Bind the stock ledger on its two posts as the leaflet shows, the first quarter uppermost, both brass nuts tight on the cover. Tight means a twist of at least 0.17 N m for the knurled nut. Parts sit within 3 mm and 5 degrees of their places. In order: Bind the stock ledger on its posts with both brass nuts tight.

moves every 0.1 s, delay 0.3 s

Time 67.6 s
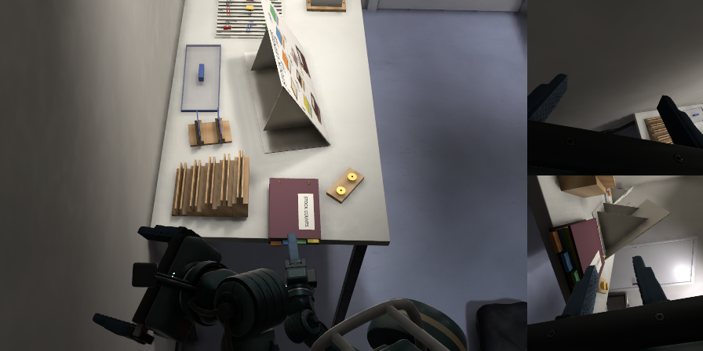C554 R517809429490499599488401498042e581850352 L455671336425552541537482591110e491699264

R454479513514477475500
R455484514513476476500
R457488515513476477500
R458490515513476477500
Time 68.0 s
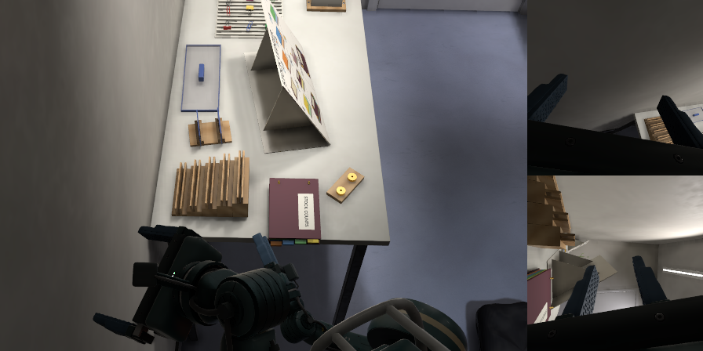C554 R496797423456471585473414457042e585849368 L455671336425552541537482591110e491699264

R459491513513476476500
R462492511513476475500
R466493510513477475500
R471494508512477474500
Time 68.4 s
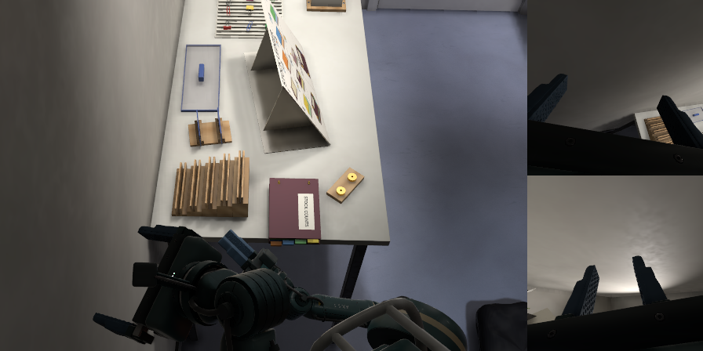C554 R477792420424462552477440423042e589841391 L455671336425552541537482591110e491699264

R476495506512477474500
R486497504511478474500
R494500502511479474500
R504501500510480475500
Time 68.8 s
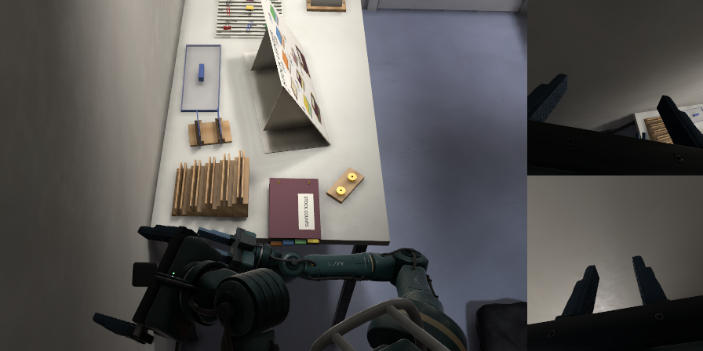C554 R463790417404474511496473404042e589822415 L455671336425552541537482591110e491699264

R513502498508481474500
R521503494507483472500e511458504
R528504492506484470500
R533505489505486468500
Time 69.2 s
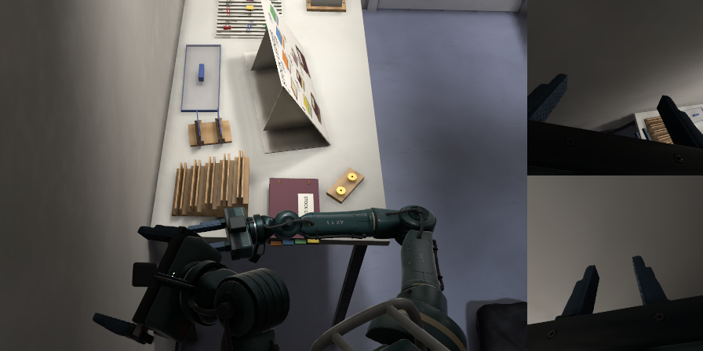C554 R462790417403502477523501403042e589796429 L455671336425552541537482591110e491699264

R537504487504489468500
R540505487504492467500
R542507488504494466500
R544511490503496466500
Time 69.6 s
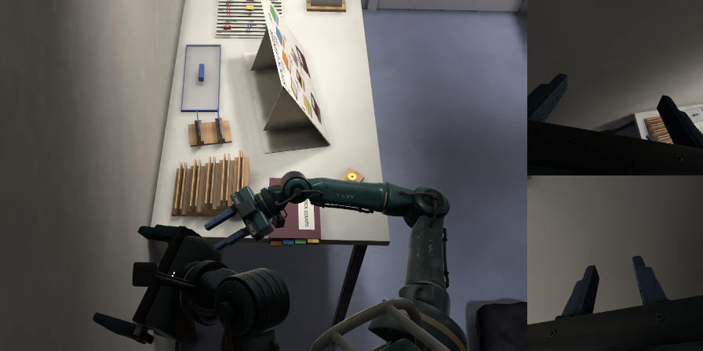C554 R475792419418544463547513413042e593781432 L455671337425552541537482591110e491699264

R546516492502497466500
R547523496501497466500
R548530501501497467500
R547539507500497468500
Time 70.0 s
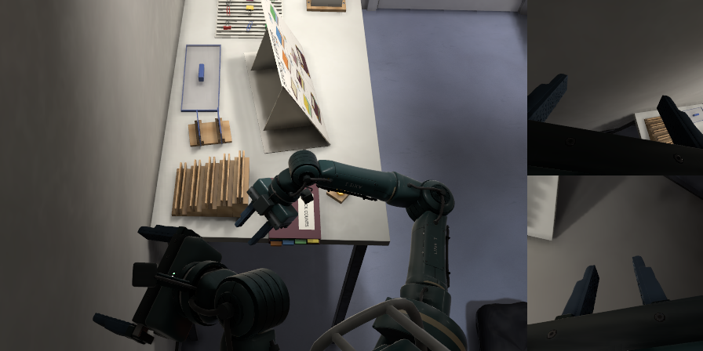C554 R494795424447581475558513420042e593775432 L455671336425552541537482591110e491699264

R543543510500497470500
R529536510500497479500
R514524508500498489500
R504512504
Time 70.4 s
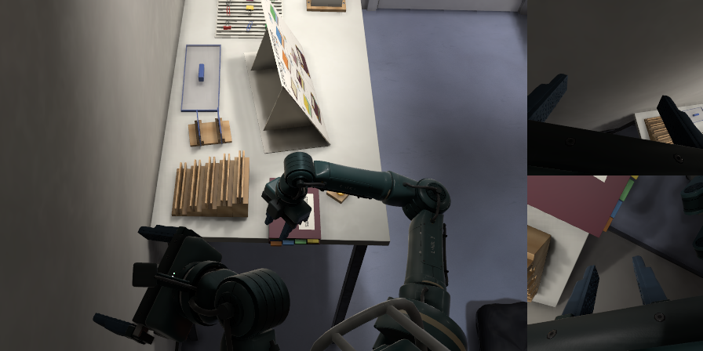C554 R512809435487599494565504424042e591774432 L455671336425552541537482591110e491699264

R500504501
hold
hold
B503500496
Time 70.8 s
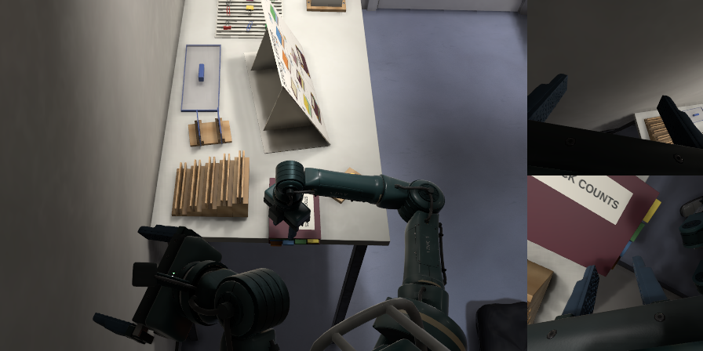C554 R517817440500600500567500425042e589776433 L455671337425552541537482591110e491699264

B510498485
B520496470
B530494455
B538492442
B543490434
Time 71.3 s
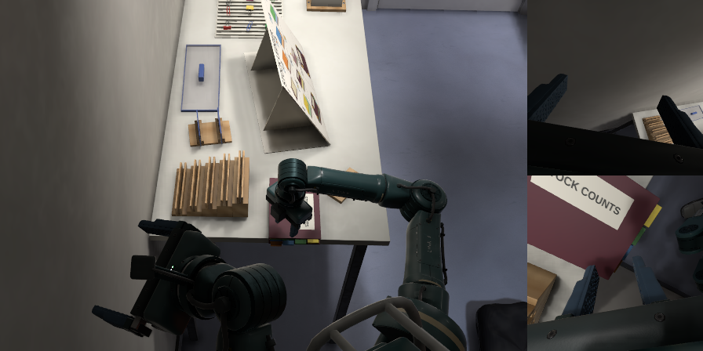C554 R518817442500600501565501424042e590776433 L455671339426552542539482590110e489699267

B546489430
B546489430
B544490434
B538491442
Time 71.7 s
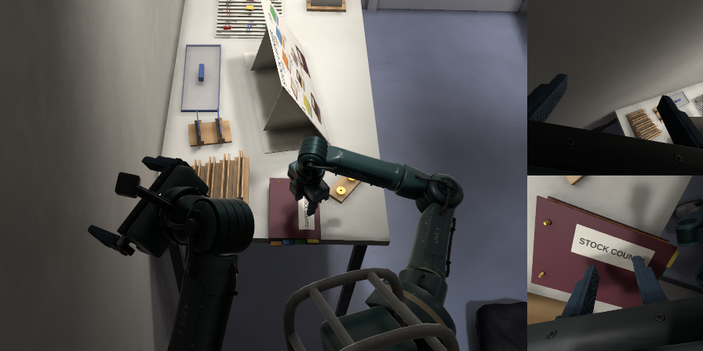C554 R530817457500600501552500415042e600776437 L451671366434552554553482583110e473699289

B530493453
B521496467
B511498483
hold
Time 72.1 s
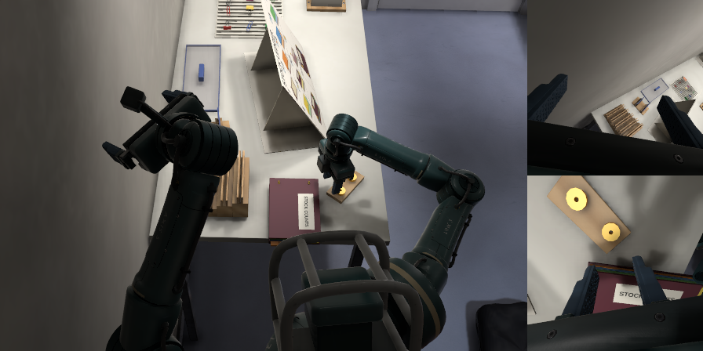C554 R550818475500600500533500405042e613776440 L453671403447553567569482570110e459699320

hold
hold
hold
hold
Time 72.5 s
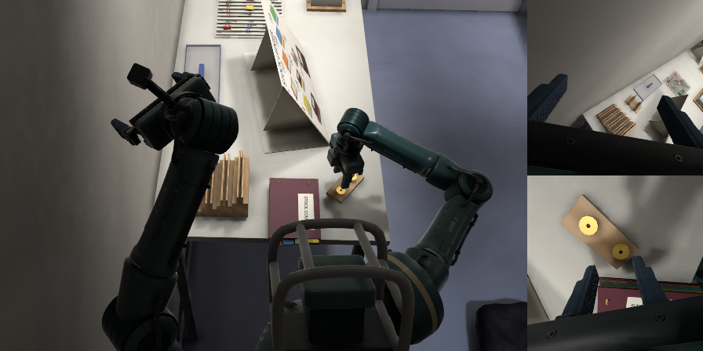C554 R555817478500600500528500404042e617776440 L455671411450552569573482566110e457699330

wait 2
R500504499
R501508498
R502515497
R502520496
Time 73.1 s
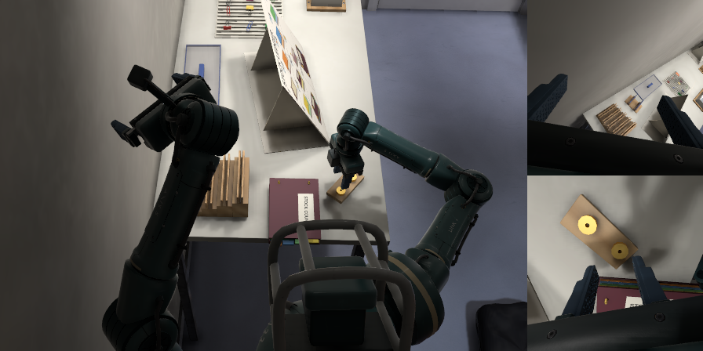C554 R555817478500600500528500404042e617776440 L455671410450552569573482566110e457699330

R502521497
R501518499500500500460
R500513499500500500460
R500509499500500500460
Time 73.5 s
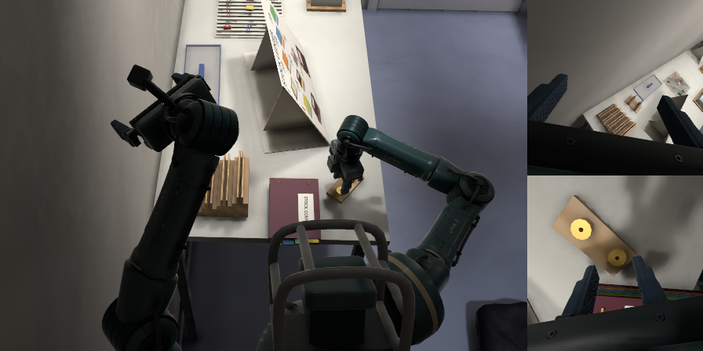C554 R555823476500600500528500404042e618778439 L455671410450552569573482566110e457699330

hold
hold
hold
hold
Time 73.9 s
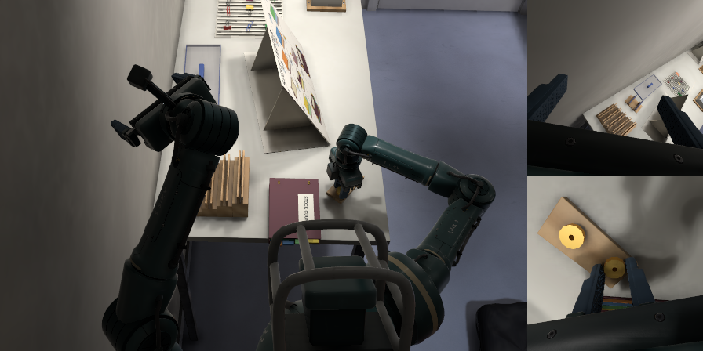C554 R556829476500600500528500404027e619779438 L455671410450552569573482566110e457699330

hold
R500497500
R500491500
R498479501501499501500
R495468502502496502500
R488459505506488504500
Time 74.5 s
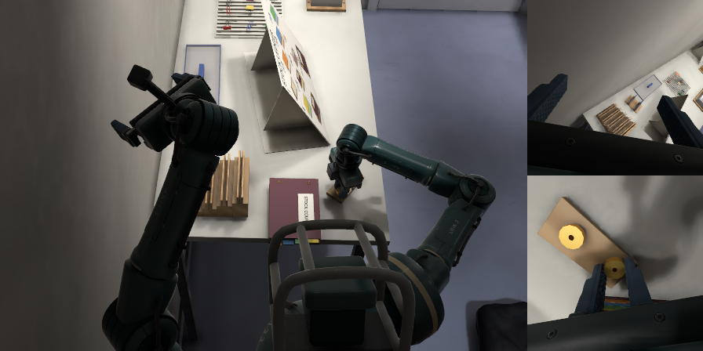C554 R556828476500600500528500404024e619779438 L455671410450552569573482566110e457699330

R479454509510479507500
R469455511513468507500
R463460512514460506500
R459468511514455503500
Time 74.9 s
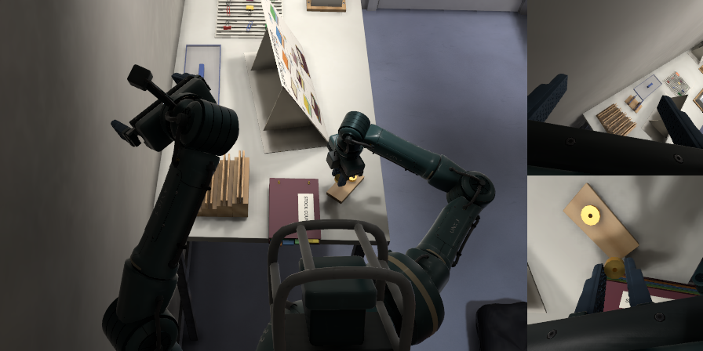C554 R552814478495600506540508409024e618776439 L455671410450552569573482566110e457699330

R459478509513453500500e477494515
R461491506510452496500
R464503502506452493500
R469516499502453489500
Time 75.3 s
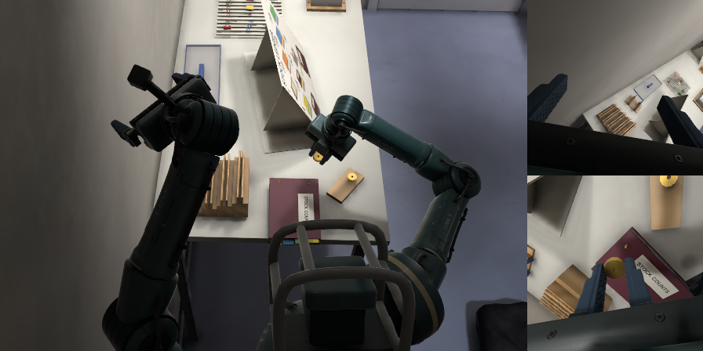C554 R535798482479596517583526451024e611774444 L455671410450552569573482566110e457699330

R473526497499455485500
R478533495498460484500
R482535495497465485500
R489531497498476489500
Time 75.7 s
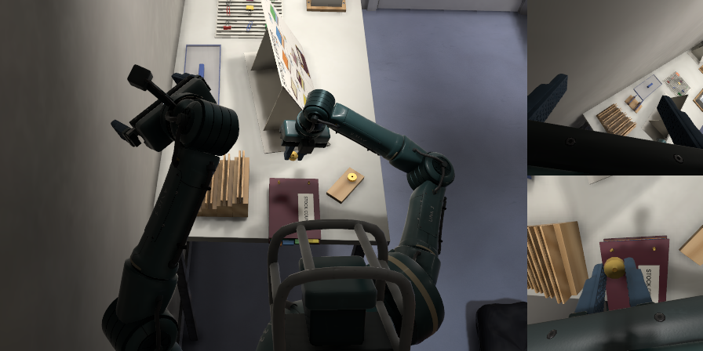C554 R521801483482598508597517519024e597774450 L455671410450552569573482566110e457699330

R494526499499487494500
R498518500
R500510500
hold
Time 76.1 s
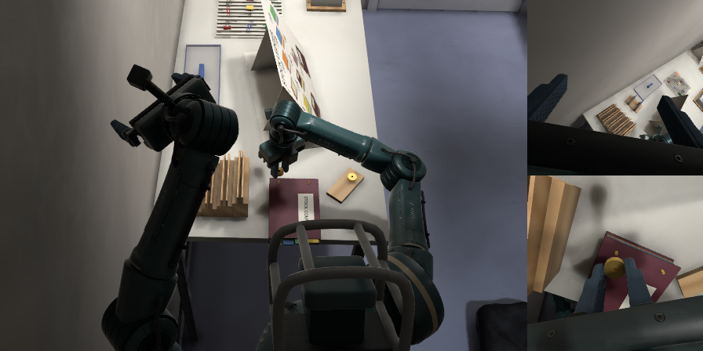C554 R514814481498600500582501557024e582776454 L455671410450552569573482566110e457699330

R500501500
R500500500
hold
hold
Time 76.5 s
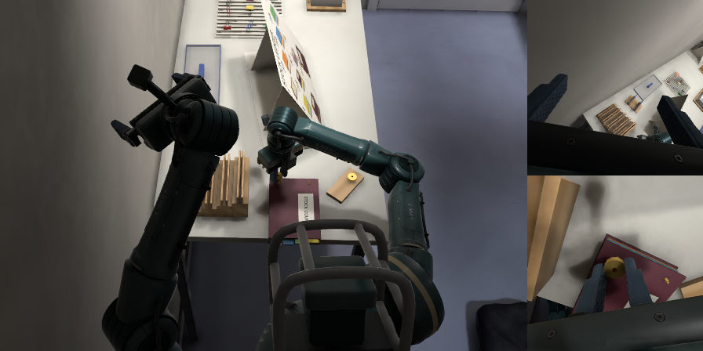C554 R514819481500600500579500561024e581778454 L455671410450552569573482566110e457699330

R501501500
R501503500
R501505500
R501505500
R502505500
R501504501
R501505501
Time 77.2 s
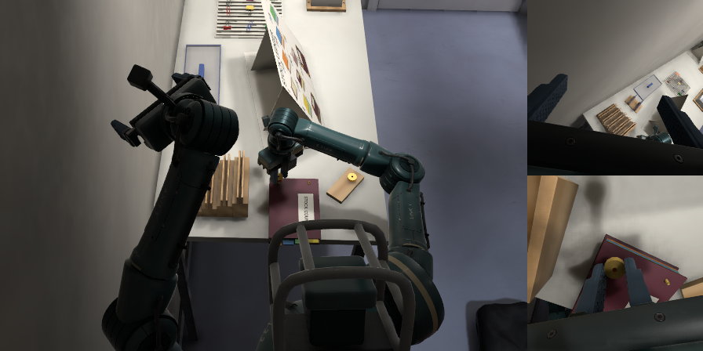C554 R514820481500600500580500561024e582779454 L455671410450552569573482566110e456699330

R500505500
R500504499
R500503500
R500502500
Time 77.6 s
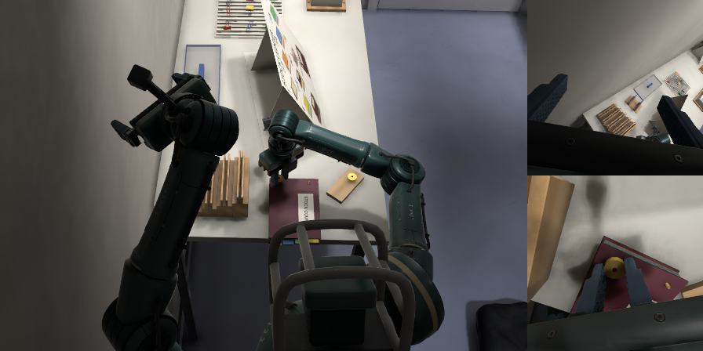C554 R515823481500600500580500561024e582780454 L455671410450552569573482566110e456699330

R500500500
hold
hold
hold
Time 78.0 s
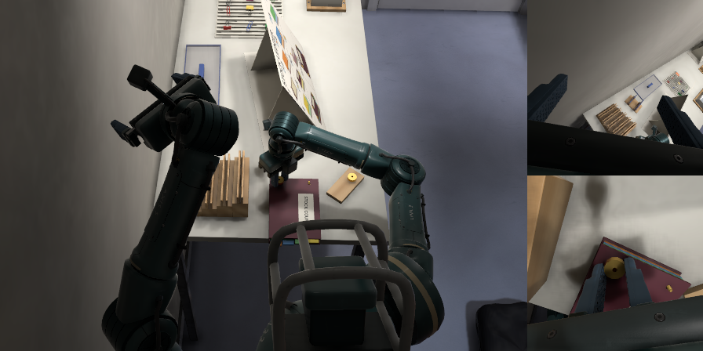C554 R515824481500600500580500561024e583780453 L455671410450552569573482566110e456699330

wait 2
R500500500500502500500
R500500500500517500500
R500500500500534500500
R500500500500547500500
R500500500499554500500
R501500500499558500500
R501500500499559500500
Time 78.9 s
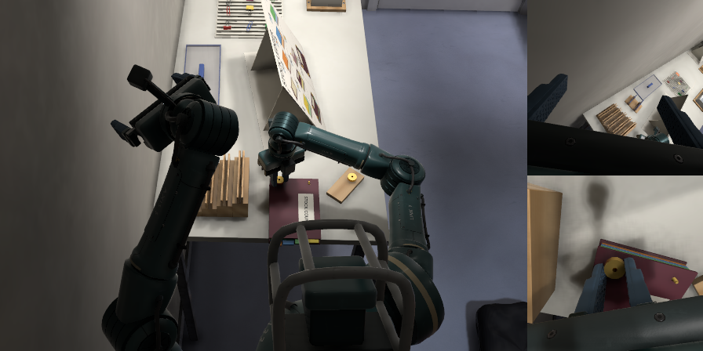C554 R515824481500600500592500539024e583780453 L455671410450552569573482566110e456699330

R501500500500559501500
R500500499500559501500
R500500499499559501500
R500500499499559501500
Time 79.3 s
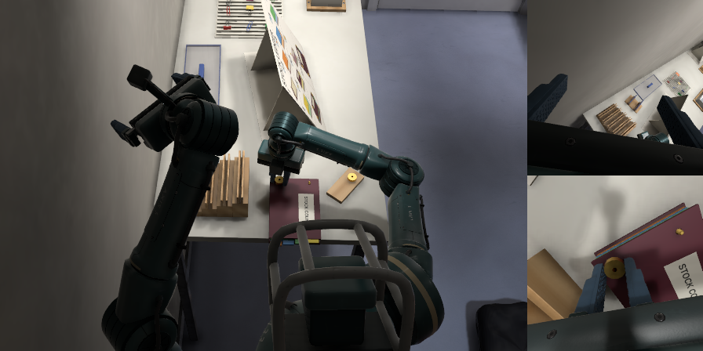C554 R515824481500600500591500458024e582782453 L455671410450552569573482566110e456699330

R500500499500559501500
R500500499500559500500
R500500500499559500500
R500500500499559501500
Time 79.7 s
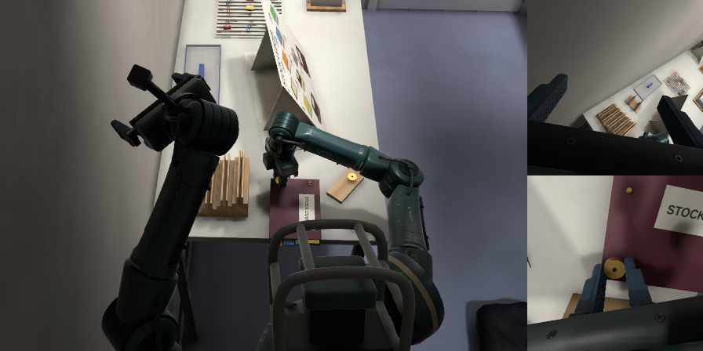C554 R515824481500600500525500403024e582783453 L455671410450552569573482566110e457699330

R499500499499559501500
R499500499499559501500
R499500499499559501500
R499500500499559501500
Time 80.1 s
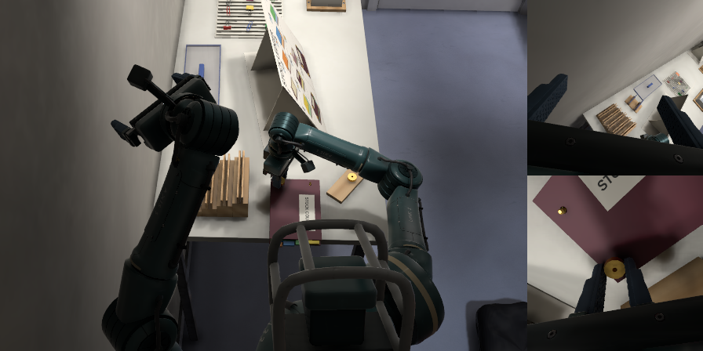C554 R515824481500600501442501419024e582784453 L455671410450552569573482566110e457699330

R499500500499559501500
R499500500499559501500e502497500
R499500500500559501500
R500500500500559501500e502498500
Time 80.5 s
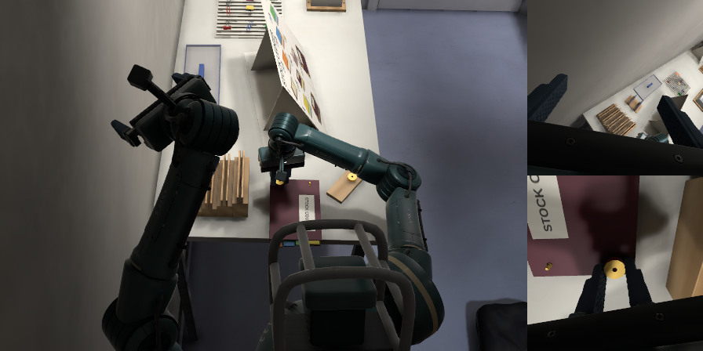C554 R515824481501600501400501493024e581786453 L455671410450552569573482566110e457699330

R500500501500559501500
R500500501500558501500
R499500501500552501500
R499500501500542501500
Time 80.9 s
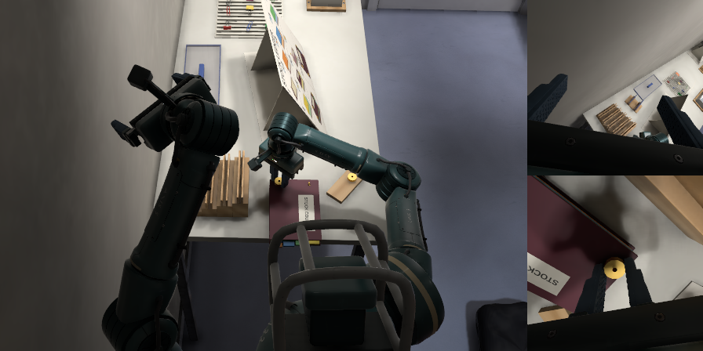C554 R515824481501600500431501572024e581785453 L455671410450552569573482566110e456699330

R500500501500525501500
hold
hold
R500500500500500500500
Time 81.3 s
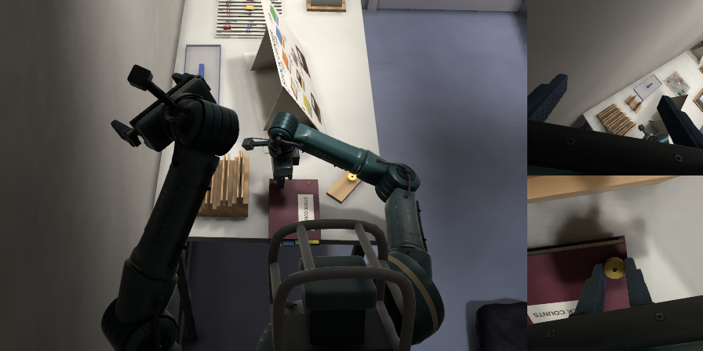C554 R515824481500600500499500600024e581787453 L455671410450552569573482566110e456699330

hold
R500500500500497500514
R500500500500483500500
R500500500501467499500
R500500500501454499500
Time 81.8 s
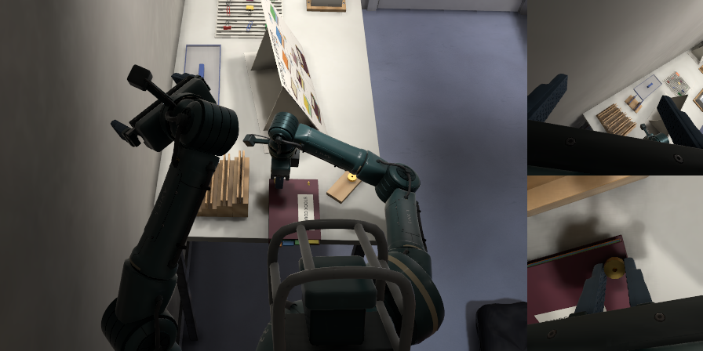C554 R515824481500600500507500600024e581787453 L455671410450552569573482566110e456699330

R500500500500446500500
R500500500500443500500
R500500500501442500500
R500500500501442499500
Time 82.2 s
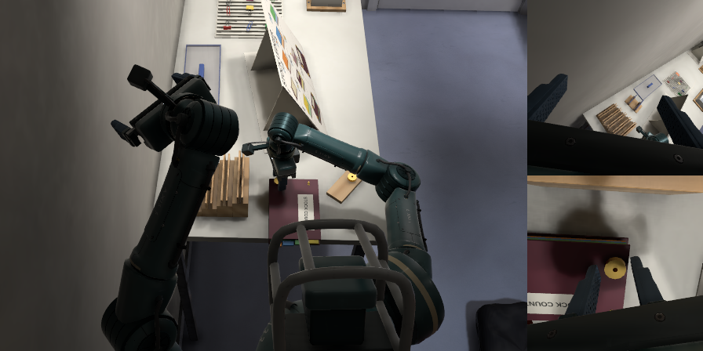C554 R515824481501600501464500593038e581786453 L455671410450552569573482566110e456699330

R500500500500442499500
R500500500500442500500
R500500500501442500500
R500500500501442500500
